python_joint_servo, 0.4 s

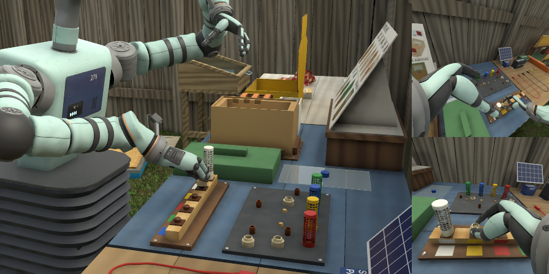R joints 73 73 -73 134 41 -65 147, 500 -116 911, 22 61 -76, 96 -27 6, 5, tips 14 26 104, 13 52 105, 5 37 60. L joints 86 71 -31 116 116 -80 113, 481 87 1185, -9 -78 -62, -99 2 13, 81, tips 13 10 103, 18 -89 104, 3 -89 105. Torso joints 186. Base. Camera 926 -1178 1351, -35 89 -29, 93 36 0
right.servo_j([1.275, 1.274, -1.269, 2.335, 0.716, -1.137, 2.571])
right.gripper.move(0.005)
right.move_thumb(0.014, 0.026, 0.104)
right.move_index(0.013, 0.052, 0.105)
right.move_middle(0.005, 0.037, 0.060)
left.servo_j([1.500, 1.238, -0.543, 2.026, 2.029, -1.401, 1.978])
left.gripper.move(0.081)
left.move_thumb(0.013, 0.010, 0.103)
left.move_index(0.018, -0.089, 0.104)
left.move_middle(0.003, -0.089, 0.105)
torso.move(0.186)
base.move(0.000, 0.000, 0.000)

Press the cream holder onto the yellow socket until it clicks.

right.servo_j([1.264, 1.269, -1.271, 2.327, 0.702, -1.130, 2.570])
right.gripper.move(0.000)
right.move_thumb(0.013, 0.032, 0.102)
right.move_index(0.014, 0.046, 0.103)
right.move_middle(0.005, 0.037, 0.056)
left.servo_j([1.501, 1.236, -0.544, 2.024, 2.029, -1.402, 1.977])
